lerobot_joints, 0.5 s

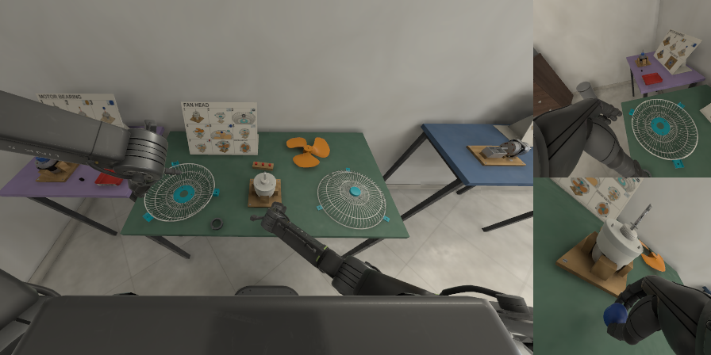R joints 15 6 -52 71 -21 -63 76, 461 -35 58, 0 0 -100, 96 -27 0, 23, tips 13 19 104, 20 56 106, 5 55 105, -8 34 48, -18 35 43. L joints -37 137 25 141 -105 76 18, 403 287 432, 48 -10 -87, 20 -95 22, 81, tips 13 10 103, 18 -89 104, 3 -89 105, -11 -90 102, -24 -88 86. Torso joints 901. Base. Head 0 54. Camera 126 2 821, 58 0 -81, 0 -100 0
{"right_j1.pos": 14.8, "right_j2.pos": 5.7, "right_j3.pos": -51.7, "right_j4.pos": 71.4, "right_j5.pos": -21.5, "right_j6.pos": -62.9, "right_j7.pos": 75.5, "right_grip.pos": 29, "right_thumb_x.pos": 13.0, "right_thumb_y.pos": 19.5, "right_thumb_z.pos": 104.4, "right_index_x.pos": 20.3, "right_index_y.pos": 56.2, "right_index_z.pos": 105.5, "right_middle_x.pos": 4.7, "right_middle_y.pos": 54.6, "right_middle_z.pos": 105.2, "right_ring_x.pos": -8.0, "right_ring_y.pos": 34.3, "right_ring_z.pos": 48.0, "right_little_x.pos": -18.2, "right_little_y.pos": 34.6, "right_little_z.pos": 43.1, "left_j1.pos": -37.3, "left_j2.pos": 136.7, "left_j3.pos": 24.7, "left_j4.pos": 140.9, "left_j5.pos": -105.4, "left_j6.pos": 76.1, "left_j7.pos": 18.2, "left_grip.pos": 100, "left_thumb_x.pos": 12.6, "left_thumb_y.pos": 10.3, "left_thumb_z.pos": 103.3, "left_index_x.pos": 17.8, "left_index_y.pos": -89.0, "left_index_z.pos": 104.3, "left_middle_x.pos": 3.3, "left_middle_y.pos": -89.5, "left_middle_z.pos": 105.3, "left_ring_x.pos": -10.6, "left_ring_y.pos": -90.1, "left_ring_z.pos": 102.1, "left_little_x.pos": -23.6, "left_little_y.pos": -87.9, "left_little_z.pos": 85.7, "t1.pos": 901.3, "forward.pos": 0.0, "left.pos": 0.0, "turn_left.pos": 0.0, "pan.pos": 0.1, "tilt.pos": 54.4}

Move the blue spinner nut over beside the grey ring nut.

{"right_j1.pos": 7.8, "right_j2.pos": 10.0, "right_j3.pos": -52.2, "right_j4.pos": 89.1, "right_j5.pos": -23.1, "right_j6.pos": -73.0, "right_j7.pos": 73.3, "right_grip.pos": 11, "right_thumb_x.pos": 15.6, "right_thumb_y.pos": 46.9, "right_thumb_z.pos": 95.3, "right_index_x.pos": 18.1, "right_index_y.pos": 41.1, "right_index_z.pos": 100.7, "right_middle_x.pos": 4.5, "right_middle_y.pos": 41.9, "right_middle_z.pos": 100.1, "right_ring_x.pos": -9.0, "right_ring_y.pos": 35.3, "right_ring_z.pos": 47.0, "right_little_x.pos": -18.0, "right_little_y.pos": 34.6, "right_little_z.pos": 43.0, "left_j1.pos": -37.4, "left_j2.pos": 136.7, "left_j3.pos": 24.7, "left_j4.pos": 140.7, "left_j5.pos": -105.4, "left_j6.pos": 76.0, "left_j7.pos": 18.1, "left_grip.pos": 100, "left_thumb_x.pos": 12.6, "left_thumb_y.pos": 10.3, "left_thumb_z.pos": 103.3, "left_index_x.pos": 17.8, "left_index_y.pos": -89.0, "left_index_z.pos": 104.3, "left_middle_x.pos": 3.3, "left_middle_y.pos": -89.5, "left_middle_z.pos": 105.3, "left_ring_x.pos": -10.6, "left_ring_y.pos": -90.1, "left_ring_z.pos": 102.1, "left_little_x.pos": -23.6, "left_little_y.pos": -87.9, "left_little_z.pos": 85.7, "t1.pos": 901.3, "forward.pos": -0.1, "left.pos": 0.1, "turn_left.pos": 0.0, "pan.pos": 0.2, "tilt.pos": 54.4}
